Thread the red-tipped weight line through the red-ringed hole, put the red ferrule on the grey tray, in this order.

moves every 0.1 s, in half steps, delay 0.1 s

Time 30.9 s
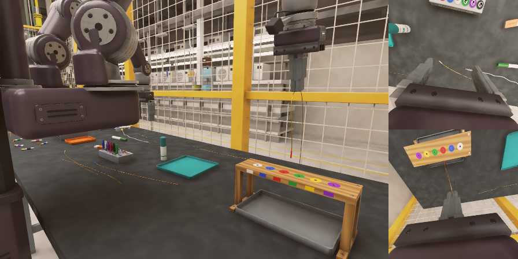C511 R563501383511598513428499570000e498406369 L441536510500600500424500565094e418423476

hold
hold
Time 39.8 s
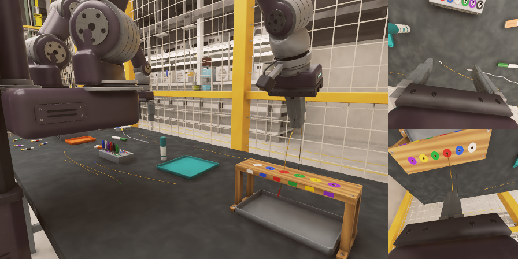C511 R560521375532589533428500570000e500415360 L441536510500600500424500565094e418423476

R490526492513500485500e497532484
R489526490e506522487
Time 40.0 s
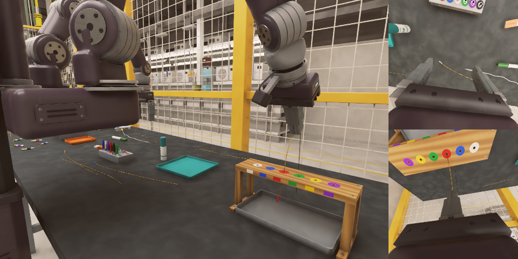C511 R560524375538584540428499570000e499419358 L441536510500600500424500565094e418423476

R489526490
R488524492
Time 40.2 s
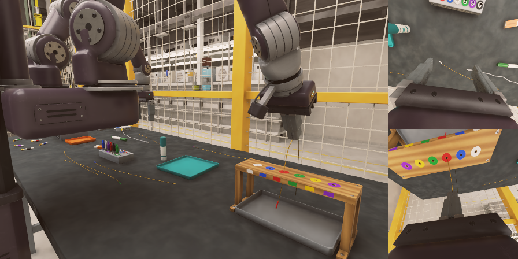C511 R559527374540582541428500570000e499421356 L441536510500600500424500565094e418423476

R488520492
R488516492
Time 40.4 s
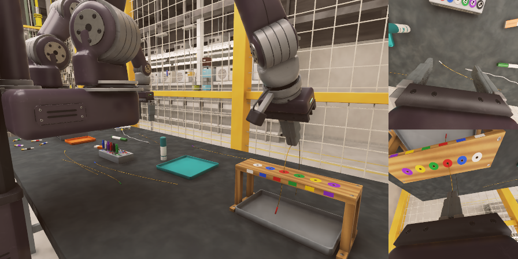C511 R558530373540582541428500570000e500423356 L441536510500600500424500566094e418423476

R490514492
R492514493
